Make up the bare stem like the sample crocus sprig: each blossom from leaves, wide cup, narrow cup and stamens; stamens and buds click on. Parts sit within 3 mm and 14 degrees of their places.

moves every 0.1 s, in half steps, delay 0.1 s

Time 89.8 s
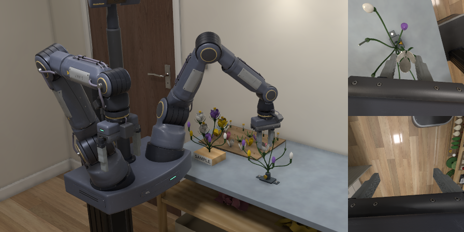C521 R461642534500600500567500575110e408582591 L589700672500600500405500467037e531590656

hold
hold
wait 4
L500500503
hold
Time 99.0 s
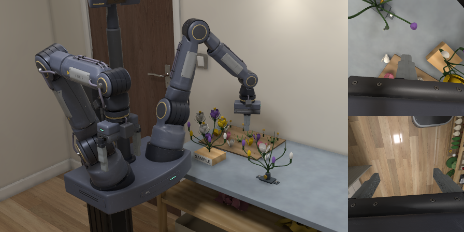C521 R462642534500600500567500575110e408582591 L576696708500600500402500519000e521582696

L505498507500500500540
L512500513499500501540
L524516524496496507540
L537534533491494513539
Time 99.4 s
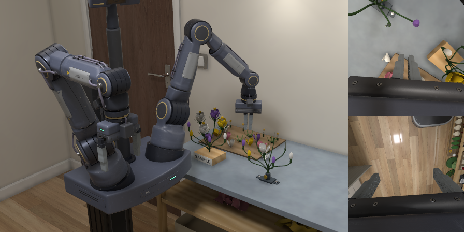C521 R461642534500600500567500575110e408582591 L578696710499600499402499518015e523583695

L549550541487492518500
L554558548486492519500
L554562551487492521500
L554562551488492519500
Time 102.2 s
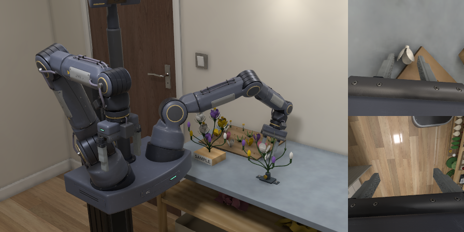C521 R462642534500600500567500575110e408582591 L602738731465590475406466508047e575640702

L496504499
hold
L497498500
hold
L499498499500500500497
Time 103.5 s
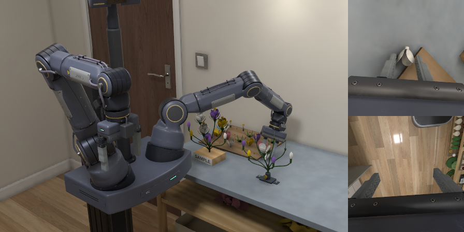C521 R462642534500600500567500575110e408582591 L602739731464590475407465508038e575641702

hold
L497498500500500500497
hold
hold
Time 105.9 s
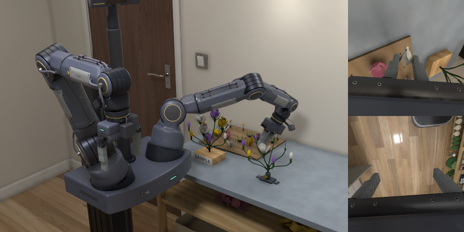C521 R462642534500600500567500575110e408582591 L596726735448585497429454447026e577639689

L463490521527478508500
L463494521529478510500
L466498520529478510500
L468502517529478507500
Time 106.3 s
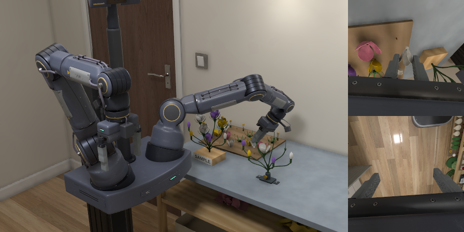C521 R462642534500600500567500575110e408582591 L588725739442581505442464427027e577639685

L473506516530478505500
L477510514532480507500
L484514509532480507500
L489512506530480505500
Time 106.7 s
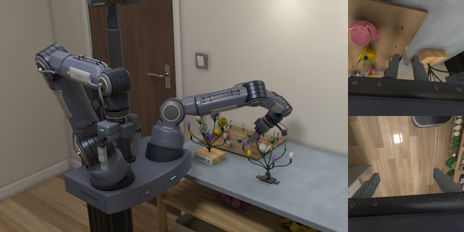C521 R462642534500600500567500575110e408582591 L583727743437576514457480412026e578644680

L493510505530480505500
L495508503529482504500
L497506500517490502500
L497502500
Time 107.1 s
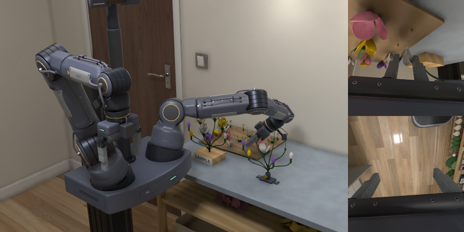C521 R462642534500600500567500575110e408582591 L582729743432570520470499405026e579652677

L499500501501500499500
hold
hold
hold
L499510499498500496500
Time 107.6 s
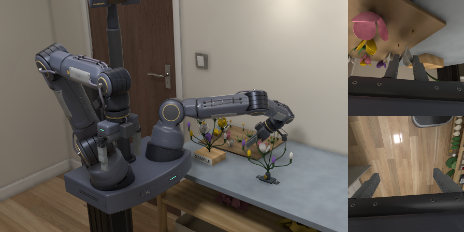C521 R462642534500600500567500575110e408582591 L582729744432570521471500404026e579653676

L499520499499500492500
L499520499
L499514499
hold
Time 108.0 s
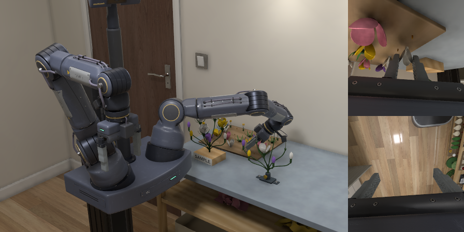C521 R462642534500600500567500575110e408582591 L582733743434573521471501404027e579653676

hold
hold
L497498500500500500522
hold
hold
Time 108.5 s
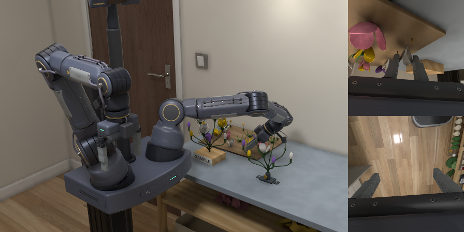C521 R462642534500600500567500575110e408582591 L582734743434573521471501404026e579654676

hold
hold
hold
L503494500
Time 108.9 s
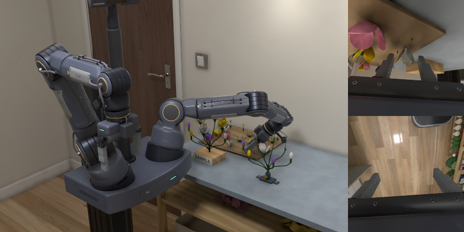C521 R462642534500600500567500575110e408582591 L582734743434573521471501404048e579654676

L508486497
L518476495
L528466490
L526468491
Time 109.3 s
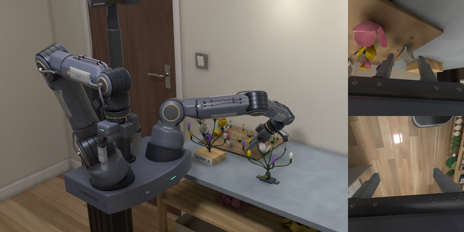C521 R462642534500600500567500575110e408582591 L585731742434572521471501404048e579653676

L512482495
L501490499495502493500e498490493
L500492500490506481500e494462492
L499488499484508473500e488440495
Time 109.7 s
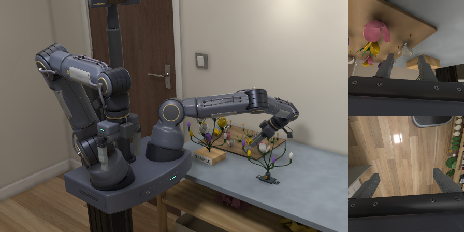C521 R462642534500600500567500575110e408582591 L589727741436574520470500405048e579650676

L494484500483508471500
L489480503484510470500
L485478505484510470500
L482476505484510470500
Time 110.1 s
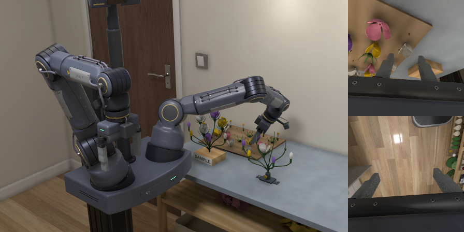C521 R462642534500600500567500575110e408582591 L588724741455588514463496407048e575636676

L482476505487512470500
L482476505488512468500
L486480504487510470500
L489484503487512470500
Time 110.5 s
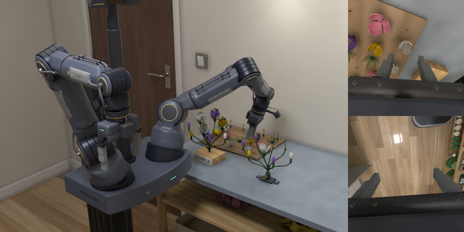C521 R462642534500600500567500575110e408582591 L584719743477597507455496411048e568619680

L492488503490512469500
L493492502492508476500
hold
L497500503500500497500
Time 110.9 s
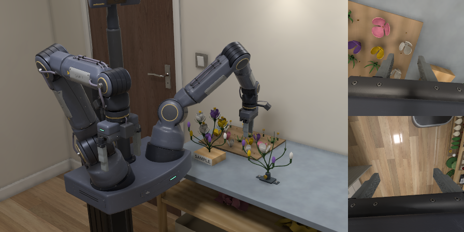C521 R462642534500600500567500575110e408582591 L583716743499600500447500415048e559607689

hold
hold
hold
L497520500
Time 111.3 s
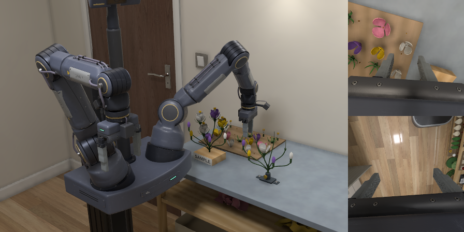C521 R462642534500600500567500575110e408582591 L583717743500600500447500415048e559606690

L497542500500502500500
L499548501
L499542501
L499538501500502500500
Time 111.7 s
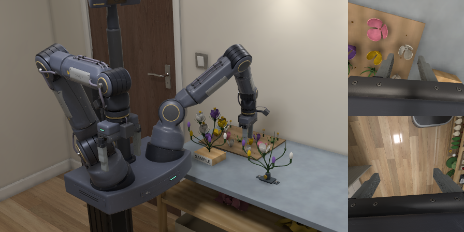C521 R462642534500600500567500575110e408582591 L583725743500600500446500416048e562610691

L499534501
L499530499
L497524500
L497518500
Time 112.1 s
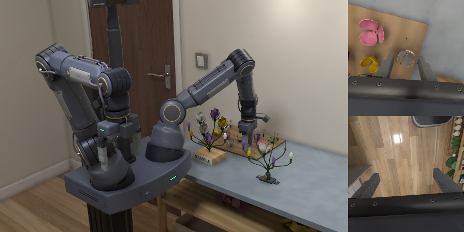C521 R462642534500600500567500575110e408582591 L583733743500600500445500416048e566616694

L499514501
hold
hold
hold
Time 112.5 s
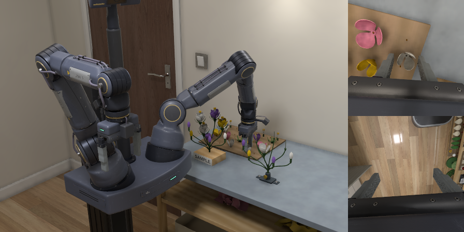C521 R462642534500600500567500575110e408582591 L583735744500600500446500416048e567618694

L499498499499502499497
L497498500499502499496
L497498500500500500500
hold
hold
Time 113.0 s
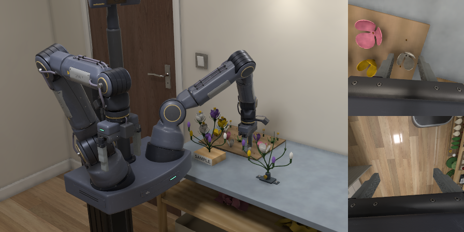C521 R462642534500600500567500575110e408582591 L583735743500600500445500416046e567617695

L499500501500500500497
hold
L497498500500500500497
hold
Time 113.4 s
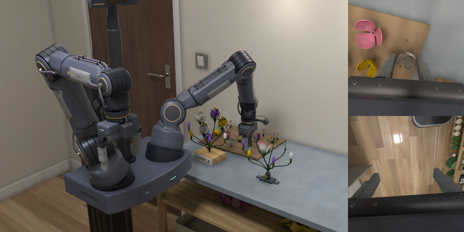C521 R462642534500600500567500575110e408582591 L583735744500600500445500416041e567618695

L497498500500500500497
hold
L499498501500500500497
hold
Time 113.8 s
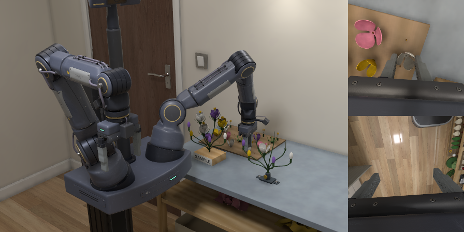C521 R462642534500600500567500575110e408582591 L583735743500600500445500416036e567618695

hold
L499492499
L499480499500500500497
L498458496500500500496
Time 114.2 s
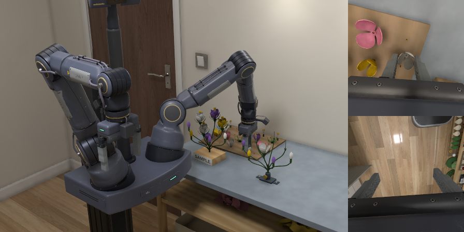C521 R462642534500600500567500575110e408582591 L583735743499600500445500416033e567617694

L498436487501502499508
L500424470499504499500e465446461
L501418453500504500497
L503418439500504500500
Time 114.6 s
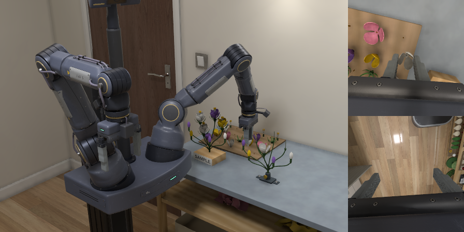C521 R462642534500600500567500575110e408582591 L583722740500600500444500417030e561608689

L506424430500504500508
L504430426499504501500
L505432422499504501500
L505436422500504500500
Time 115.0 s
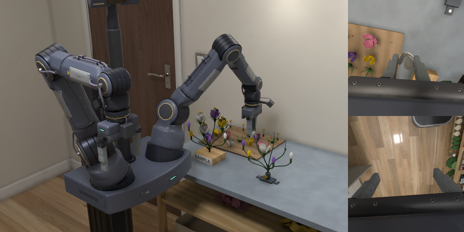C521 R462642534500600500567500575110e408582591 L584705725500600500441500419030e548596678

L506438417500504500500
L505444416499504501500
L506450415499504501500
L508454413500504500500
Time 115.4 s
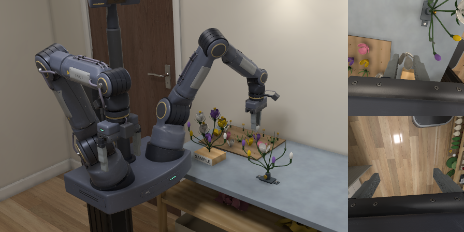C521 R462642534500600500567500575110e408582591 L586692707500600500439500421029e535589667

L507458407500504500508
L507468405500504500500
L507484405500504500500
L506510417500504500500
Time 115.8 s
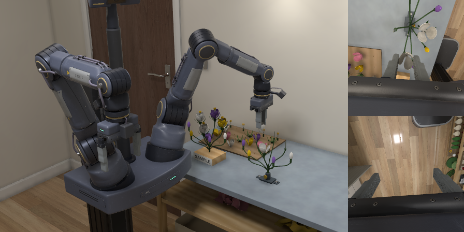C521 R462642534500600500567500575110e408582591 L588683686500600500437500423029e526588656

L505540440497504500500
L502552470
L501544493
L499526501
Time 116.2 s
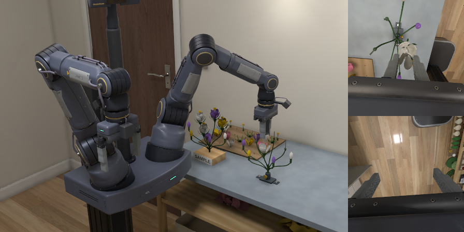C521 R462642534500600500567500575110e408582591 L589690673500600500435500424028e526591649

L499508501501502499500
hold
L499498501500500500500
hold
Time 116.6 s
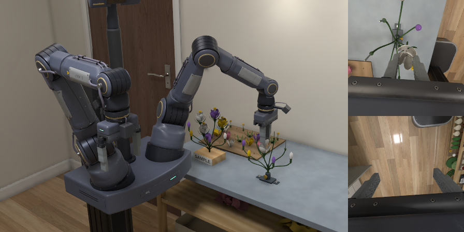C521 R461642534500600500567500575110e407582591 L589693672500600500434500425028e528592648

L499502501
L497504503
L497506503
L497506503
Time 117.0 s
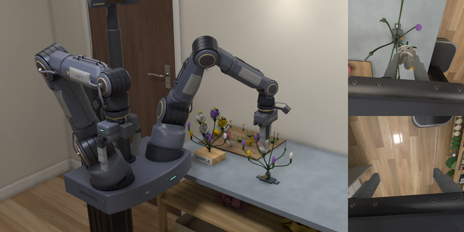C521 R461642534500600500567500575110e408582591 L589694673500600500434500425028e528592648

L497506503
L499506501
L499506501
L499508501e505508491
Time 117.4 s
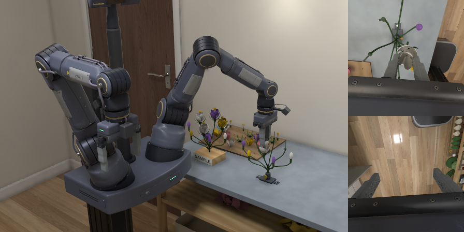C521 R461642534500600500567500575110e408582591 L589695673500600500434500425028e529593648

L499510501
L499510501
hold
hold
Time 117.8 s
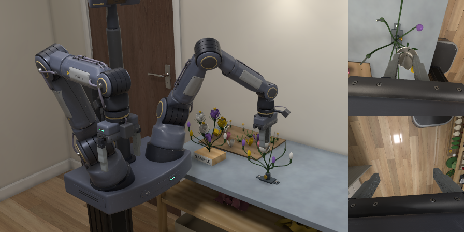C521 R461642534500600500567500575110e408582591 L589698673500600500434500425028e530594647

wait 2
L499500501
L500500503
hold
L500500503
hold
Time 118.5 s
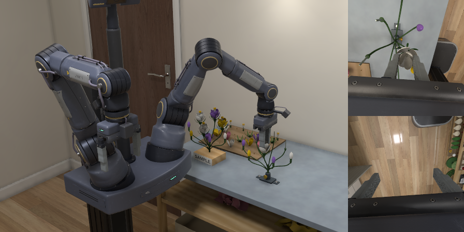C521 R461642534500600500567500575110e408582591 L589698673500600500434500425028e530594647

hold
L500500503500500500515
hold
hold
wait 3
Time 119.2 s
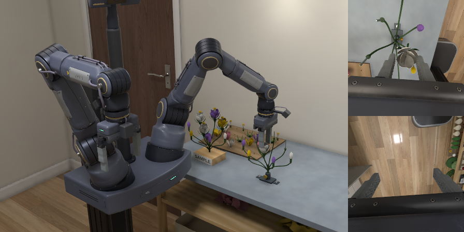C521 R461642534500600500567500575110e408582591 L589698673500600500434499425043e531594648

L499492501
L499478501
L494464513500506500500
L487454539501516501500
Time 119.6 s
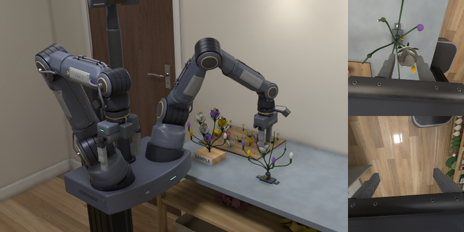C521 R462642534500600500567500575110e408582591 L589696673500600500434500425043e530594648

L483460568501522501500
L483480592503524503500
L486500606503526503500
L492510608503526503500
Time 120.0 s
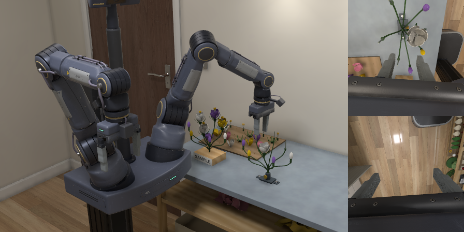C521 R461642534500600500567500575110e408582591 L586689686499600501424500435043e527588657

L499516606503524503500
L506522604504524501500
L512526604503524500500
L517528601503524500500
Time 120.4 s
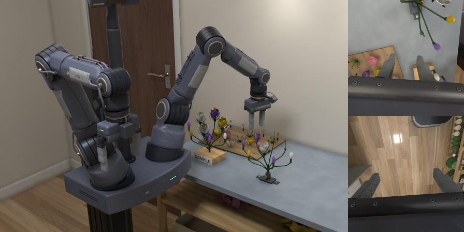C521 R462642534500600500567500575110e408582591 L586692710497600504413500451043e535588671

L522530602504524501500
L529532600504524501500
L535534596503524500500
L540536594503524500500
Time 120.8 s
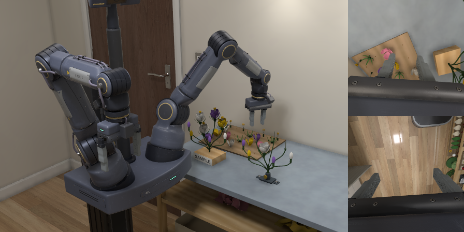C521 R462642534500600500567500575110e408582591 L591699732497600506405499468043e548596682

L542538591504526498500
L548538588504526498500
L553538585504524498500
L559540581504524498500
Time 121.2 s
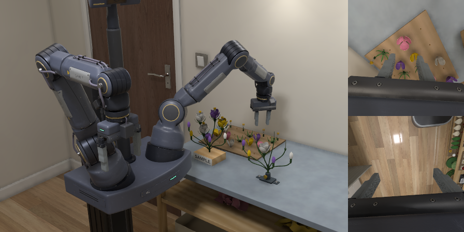C521 R462642534500600500567500575110e408582591 L601708751498600509401500487043e560608694

L563540574504524498500
L568542571504524498500
L567542563504524498500
L564540554504526498500
